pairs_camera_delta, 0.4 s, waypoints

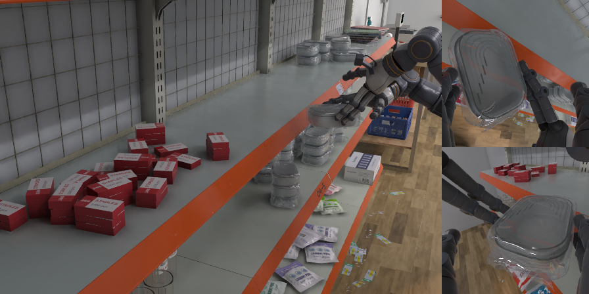R 338 -94 1210, -78 38 -50, -60 -20 78, 126, tips 0 -75 146, 12 74 147, -12 74 146. L 324 -131 1204, -52 39 76, 23 -79 57, 126, tips 0 75 146, 12 -74 147, -12 -75 147. Camera 1399, 1 -94 -35

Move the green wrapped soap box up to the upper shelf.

R: position x=-68 y=-52 z=+33 rotation rx=-1.0 ry=-0.3 rz=+1.7 grip=-9 thumb thumb_x=+0 thumb_y=+0 thumb_z=+0 index index_x=+0 index_y=-10 index_z=+4 middle middle_x=+0 middle_y=-15 middle_z=+5 | L: position x=-67 y=-56 z=+43 rotation rx=+0.7 ry=+1.7 rz=+2.8 grip=-9 thumb thumb_x=+0 thumb_y=+0 thumb_z=+0 index index_x=+0 index_y=+11 index_z=+3 middle middle_x=+0 middle_y=+14 middle_z=+5
